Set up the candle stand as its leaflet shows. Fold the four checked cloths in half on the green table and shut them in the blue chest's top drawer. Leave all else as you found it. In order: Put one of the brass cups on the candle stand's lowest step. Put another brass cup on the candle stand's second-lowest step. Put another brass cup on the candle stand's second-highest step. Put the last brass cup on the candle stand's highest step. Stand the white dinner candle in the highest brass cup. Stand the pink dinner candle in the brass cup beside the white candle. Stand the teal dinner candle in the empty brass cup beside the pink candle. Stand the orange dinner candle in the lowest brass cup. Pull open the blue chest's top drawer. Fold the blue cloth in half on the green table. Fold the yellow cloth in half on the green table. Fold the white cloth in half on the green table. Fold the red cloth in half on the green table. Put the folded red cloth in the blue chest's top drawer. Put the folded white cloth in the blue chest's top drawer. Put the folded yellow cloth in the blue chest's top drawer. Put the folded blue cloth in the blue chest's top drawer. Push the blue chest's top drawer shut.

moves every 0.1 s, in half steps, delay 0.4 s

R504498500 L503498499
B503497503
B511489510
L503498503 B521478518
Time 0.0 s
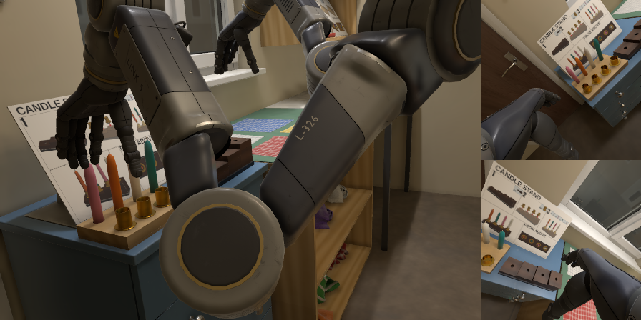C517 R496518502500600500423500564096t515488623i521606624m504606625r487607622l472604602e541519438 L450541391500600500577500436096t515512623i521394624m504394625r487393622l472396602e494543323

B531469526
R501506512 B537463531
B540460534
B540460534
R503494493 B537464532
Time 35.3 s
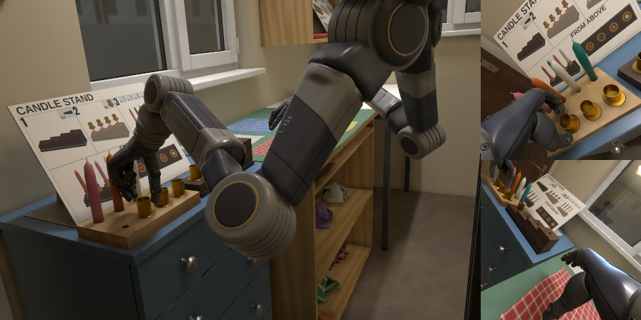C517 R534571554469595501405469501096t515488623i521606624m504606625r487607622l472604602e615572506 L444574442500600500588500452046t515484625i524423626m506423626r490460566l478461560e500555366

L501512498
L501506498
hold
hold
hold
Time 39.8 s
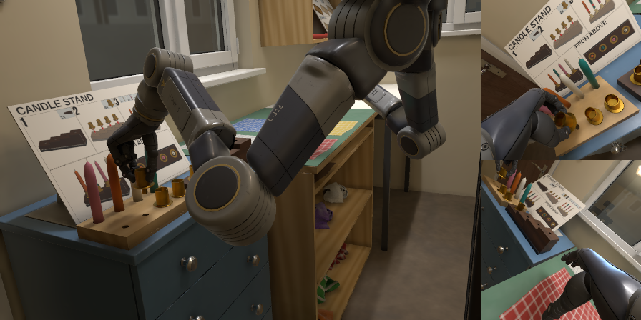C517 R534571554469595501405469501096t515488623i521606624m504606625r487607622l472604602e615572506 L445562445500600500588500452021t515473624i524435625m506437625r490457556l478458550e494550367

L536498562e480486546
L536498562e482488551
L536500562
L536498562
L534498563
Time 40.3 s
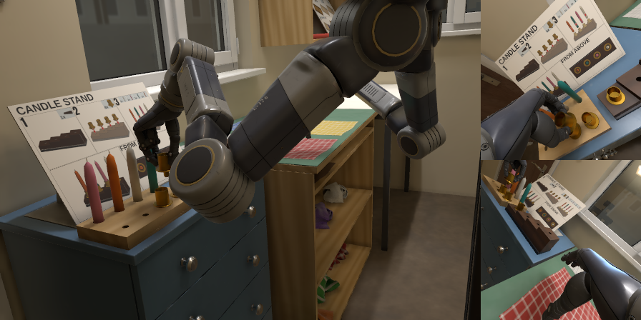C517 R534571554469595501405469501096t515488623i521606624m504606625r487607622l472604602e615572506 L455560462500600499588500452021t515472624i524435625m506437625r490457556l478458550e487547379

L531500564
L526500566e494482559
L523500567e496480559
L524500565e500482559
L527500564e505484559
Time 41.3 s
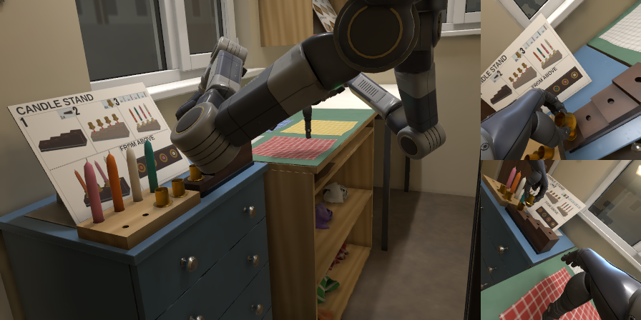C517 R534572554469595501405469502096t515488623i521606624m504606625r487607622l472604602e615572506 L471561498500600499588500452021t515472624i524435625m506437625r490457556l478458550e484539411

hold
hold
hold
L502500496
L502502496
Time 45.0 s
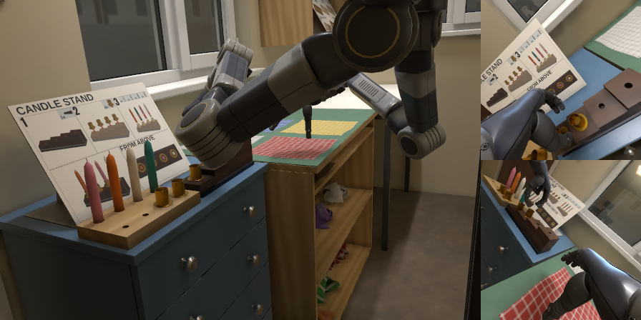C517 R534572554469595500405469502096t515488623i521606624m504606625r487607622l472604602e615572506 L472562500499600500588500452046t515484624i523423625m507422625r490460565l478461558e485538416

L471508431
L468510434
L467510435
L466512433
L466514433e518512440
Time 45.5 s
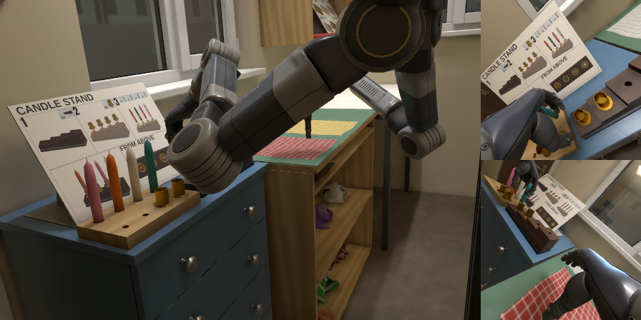C517 R534572554469595501405469502096t515488623i521606624m504606625r487607622l472604602e615572506 L465562481499600500588501452046t515484624i523423625m507422625r490460566l479461560e484543398

L467514435
L472526444
L478536455
L487534475
L498526490
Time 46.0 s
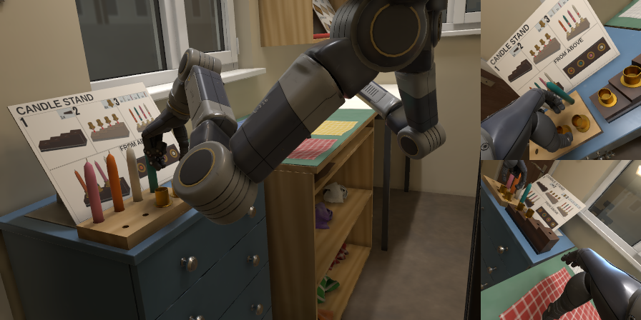C517 R534571554469595501405469501096t515488623i521606624m504606625r487607622l472604602e615572506 L455566463499600500588500452046t515484624i523423625m507422625r490460566l479461559e488548381

L503514499500500500500
hold
hold
hold
L501502498
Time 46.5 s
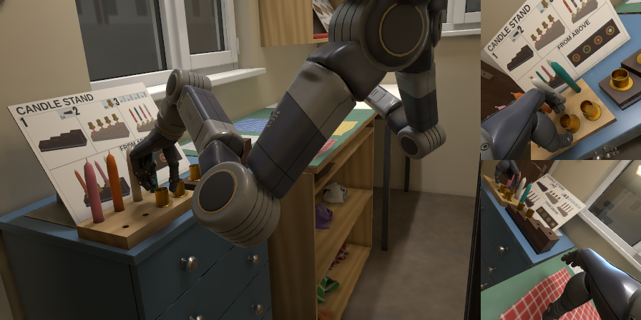C517 R534571554469595501405469501096t515488623i521606624m504606625r487607622l472604602e615572506 L451573455500600500588500452046t515484624i523423625m507422625r490460566l479461559e495553373

L501508498
L501516498
L501518498
L501516498
L501510498
L501504498
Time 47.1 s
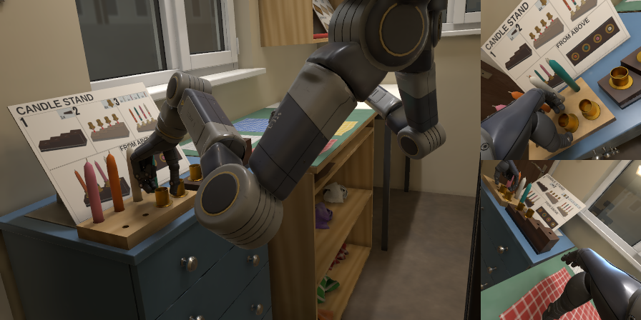C517 R534571554469595501405469501096t515488623i521606624m504606625r487607622l472604602e615572506 L451575455500600500588500452046t515484624i523423625m507422625r490460566l479461559e496554373

L501502498
hold
hold
Lt500496500i500504500m500504500
Lt500495500i500505500
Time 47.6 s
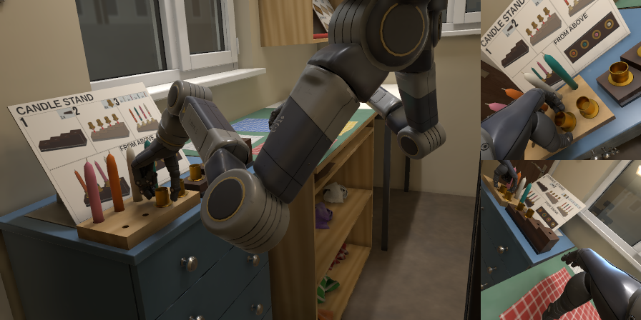C517 R534571554469595501405469501096t515488623i521606624m504606625r487607622l472604602e615572506 L451578455500600500588500452046t515484624i523423625m507422625r490460566l479461559e498556373

Lt500495500i500505500m500505500
Lt500496500i500505500m500505500
Lt500496500i500505500m500504500
Lt500496500i500505500m500504500
Lt499496500i500505500m500504500
Lt499496500i500501500m500504500
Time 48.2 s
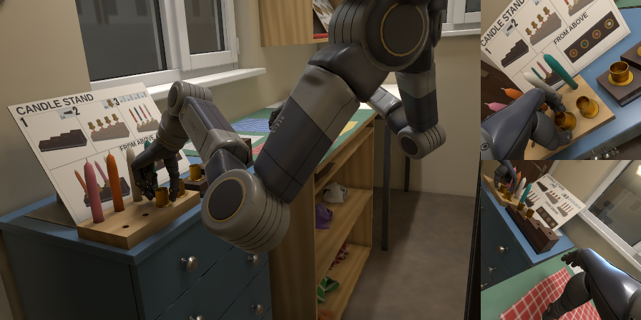C517 R534571554469595501405469501096t515488623i521606624m504606625r487607622l472604602e615572506 L451579455500600500588500452039t515480624i523427625m507426625r490460566l479461559e498556373

Lt500496500m500504500
Lt500501500m500502500
Lt501493498i500506499m500503499r500500499l500500499
Lt501484495i499510497m499506497r500500497l500500497
Lt502478493i499512496m499510496
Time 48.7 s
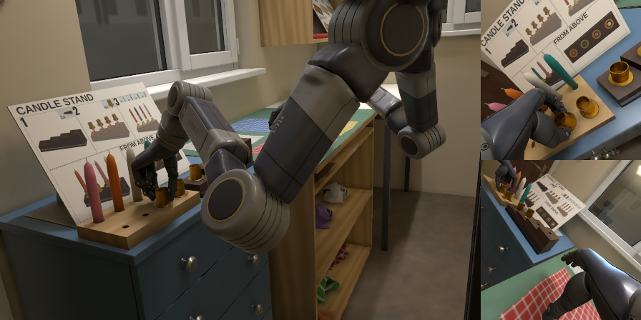C517 R534571554469595501405469501096t515488623i521606624m504606625r487607622l472604602e615572506 L451579455500600500588500452026t515474625i524433626m507434625r490460566l479461559e498556373

Lr500500497l501500497
Li498512497m500508497r500500497
Lr500500497l501499498
Lr500500497l500500498
hold
L501494498r500499497l500500498
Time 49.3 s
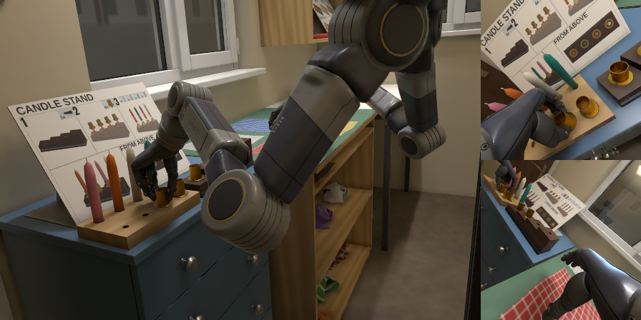C517 R534571554469595501405469501096t515488623i521606624m504606625r487607622l472604602e615572506 L451579455500600500588500452021t515471624i525435625m506436624r490460562l479460556e498556373

L501490498
L503486499e489490500
L502484501r499499499l500499499e487488499
L501482498
L501482498
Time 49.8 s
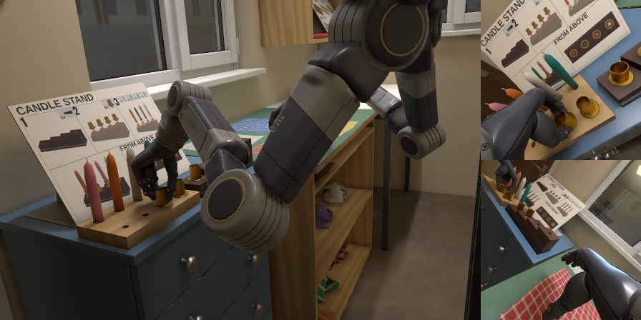C517 R534571554469595501405469501096t515488623i521606624m504606625r487607622l472604602e615572506 L451578455500600500588500452021t515471624i524434626m506436624r490460558l479460553e498556373

L503486499r500499499l500499499
L502488501
L500482500
L501472498
L503452499
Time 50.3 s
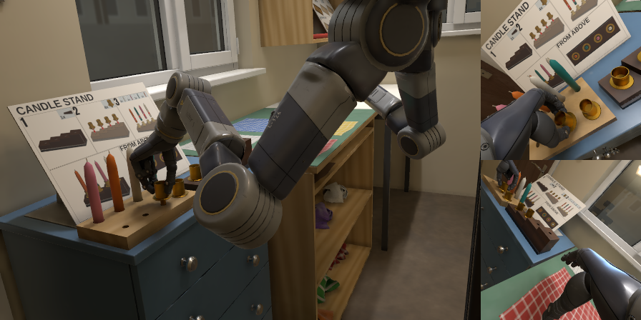C517 R534571554469595501405469501096t515488623i521606624m504606625r487607622l472604602e615572506 L451574455500600500588500452021t515471624i524434626m506436624r490459557l478459552e495554373

L506438507
L517448527
L529466548e467472540
L535482559
L535492564
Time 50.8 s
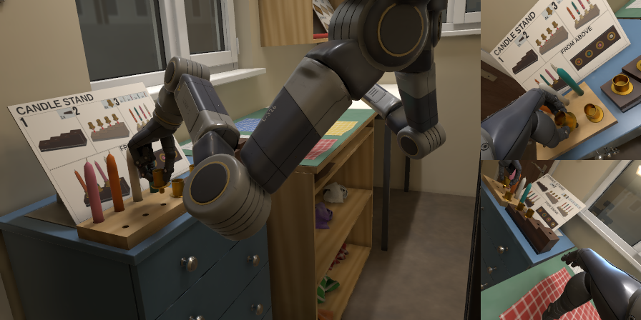C517 R534571554469595501405469501096t515488623i521606624m504606625r487607622l472604602e615572506 L451566455500600500588500452021t515471624i524434626m506436624r490458556l478458551e492551374

L537496564
L537496564
L535496564e490482559
L533494565
L532494566i498513496m500507498r500499500
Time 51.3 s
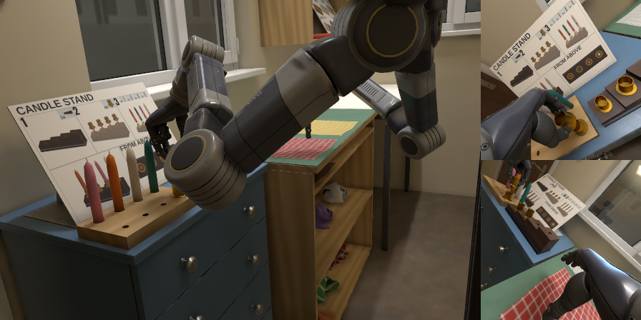C517 R534572554469595501405469502096t515488623i521606624m504606625r487607622l472604602e615572506 L458560468500600499588500452021t515471624i524434626m506436624r490458556l478458551e485545386

L532494566
L530492566
L530492566e503476563
L529492567e506474562
L530492566e514478563
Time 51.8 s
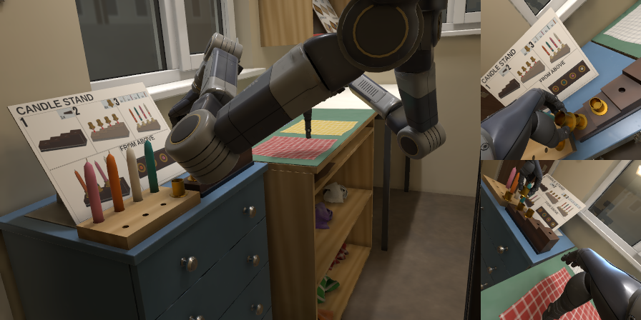C517 R534572554469595501405469501096t515488623i521606624m504606625r487607622l472604602e615572506 L468559489500600499588500452021t515471624i524434626m506436625r490457556l478458551e483540403

L531494564e519480561
L531500564e521480557
L532512558
L529522548
L517526525
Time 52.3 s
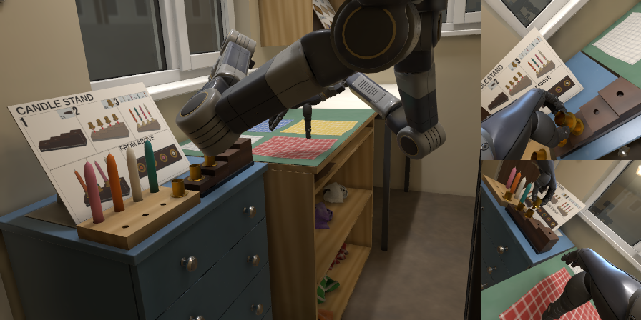C517 R534571554469595501405469501096t515488623i521606624m504606625r487607622l472604602e615572506 L476557508500600499588500452021t515471624i524434626m506436625r490457556l478458551e485534421

L507522505
L500512496
L500502496
hold
hold
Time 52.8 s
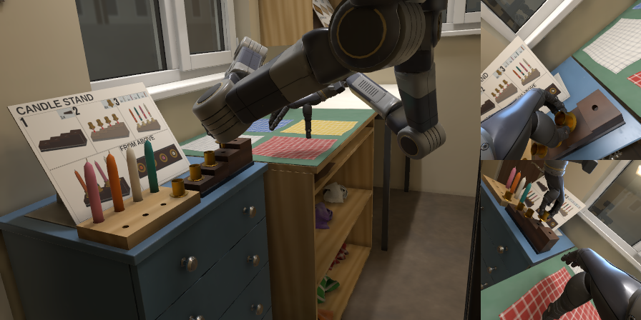C517 R534572554469595501405469502096t515488623i521606624m504606625r487607622l472604602e615572506 L483563520500600499588500452021t515471624i524434626m506436625r490457556l478458551e491532433

L501500498
L502502496502500501500
L502504496
L502508496502500501500i497514496m500507497
L499510497
L499508497
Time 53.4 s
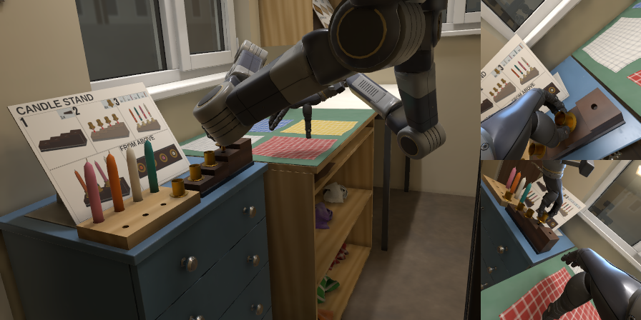C517 R534572554469595501405469502096t515488623i521606624m504606625r487607622l472604602e615572506 L483564520500600500588500452021t515471624i524434626m506436625r490457556l478458551e491533432

L499508497t503481494
L502508496
L502508496
L501508498
L501508498
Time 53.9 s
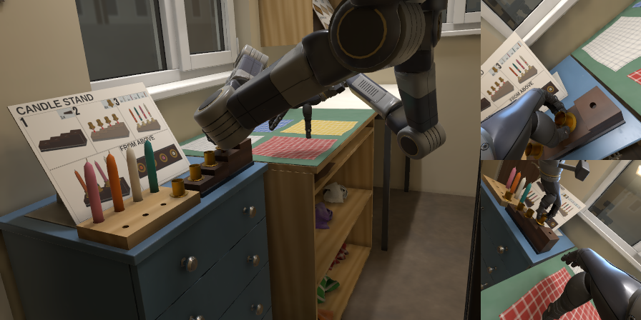C517 R534572554469595501405469502096t515488623i521606624m504606625r487607622l472604602e615572506 L483566520499600501588501452021t515471624i523434626m506436625r490457556l478458551e491535432

L502508496
L502508496
L502510496
hold
hold
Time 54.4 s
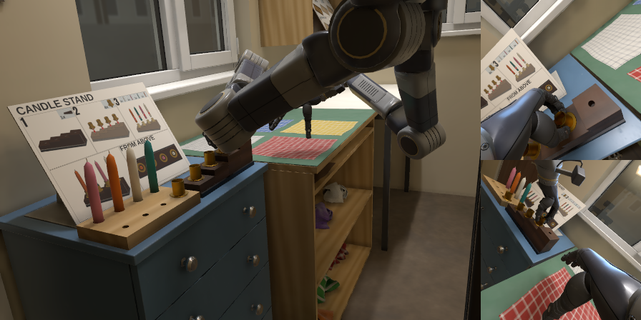C517 R534572554469595501405469501096t515488623i521606624m504606625r487607622l472604602e615572506 L483569520499600501588501452021t515472624i523435626m506436624r490457556l478458551e492536431

L502508496t502485496i499510497m500505498
L502504496t501495499i499504499m500502500
L502502496t500501500i500499500m500499500
L502500496t500502500i500498500m500498500
Lt500503500i500497500m500497500
Lt500504500i500496500m500496500
Lt500509500i500490499m500489500r500501502l500502504
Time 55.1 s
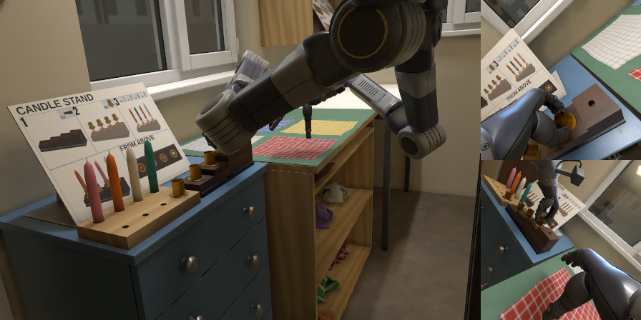C517 R534572554469595501405469502096t515488623i521606624m504606625r487607622l472604602e615572506 L483569520499600501588501452022t515472624i523434626m506436625r490457556l478458551e492537431

L501496498r500502506l500501503
L501488498i500495500m500493501r500501504l501502505
L501476498l500500503e494484504
L502454496r500500502l500500503e489474506
L498440490l500500502
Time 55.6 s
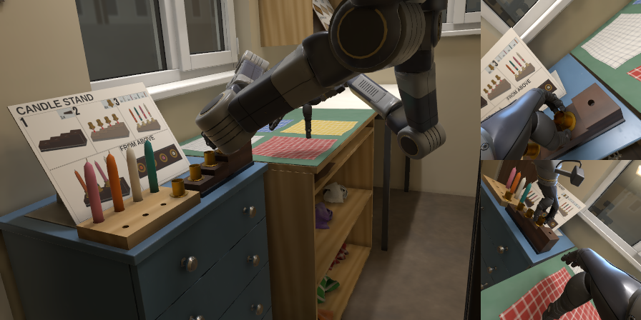C517 R534572554469595501405469502096t515488623i521606624m504606625r487607622l472604602e615572506 L483570520499600501588501452039t515480624i524425625m506427625r490458558l478459553e492537431

L487448470r500500502
L479468449r500500502l501500501
L473488436r500500502l501500501
L471498433
L471500433r500501501l500501501e480514441
